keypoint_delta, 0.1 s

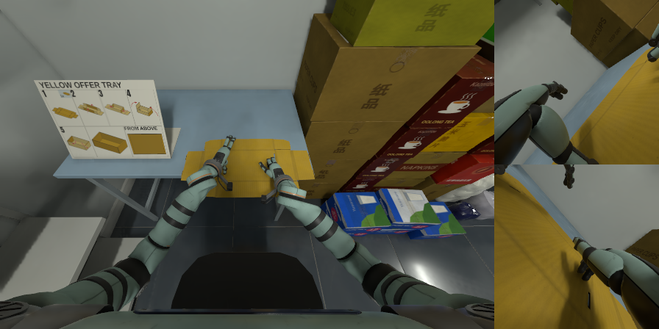R 98 579 358, -5 91 41, -12 -41 90, 0, tips 54 80 67, 19 68 88, 4 69 93. L -70 529 411, 18 81 56, -25 59 -77, 81, tips 13 31 88, 18 -110 90, 3 -111 91. Base. Head 0 49. Camera 1371, 0 82 57, 100 0 0

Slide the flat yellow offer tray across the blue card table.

R502478522489503488489505489i500500500m500499501 L500480481501501498504502498t500502499i500500500
